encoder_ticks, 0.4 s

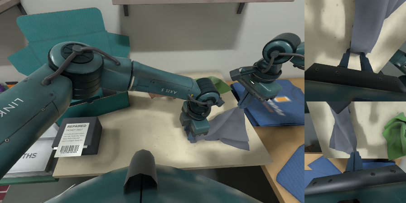R joints 103 67 -112 106 -88 79 -66, 431 -340 107, 0 0 -100, 97 24 0, 2. L joints 88 -17 -112 71 -84 69 4, 380 -154 17, 1 1 -100, -99 -13 -1, 30. Torso joints 433. Base. Head -3 48. Camera 108 -4 499, 67 -4 -74, -5 -100 0
3222,2806,771,3255,1049,2946,1298,2,3052,1858,769,2851,1087,2837,2098,30,433,0,0,2048,2013,2594

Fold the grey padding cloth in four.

3222,2806,771,3255,1049,2946,1298,2,3048,1857,766,2847,1085,2834,2096,30,433,0,0,2048,2013,2594
